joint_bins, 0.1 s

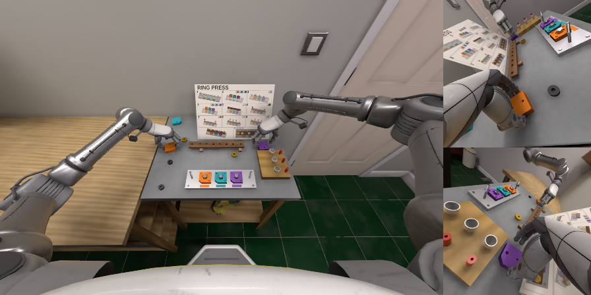R joints 71 57 -82 88 124 -55 -71, 635 -216 40, 0 0 -100, -16 99 0, 61, tips 12 12 134, 25 89 135, 7 90 135, -11 43 71. L joints 33 49 -29 99 81 -72 -38, 625 266 21, 0 0 -100, -29 96 0, 45, tips 14 -21 134, 25 -82 135, 7 -82 135, -11 -44 69. Torso joints 706. Base. Head 0 50. Camera 134 0 601, 64 0 -77, 0 -100 0

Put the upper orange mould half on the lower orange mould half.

128 128 128 128 128 128 128 150 128 128 128 128 128 128 128 128 128 128 128 128 129 131 130 134 126 127 140 70 128 126 127 128 131 126 128 131 127 128 128 127 128 128 128 128 128 128
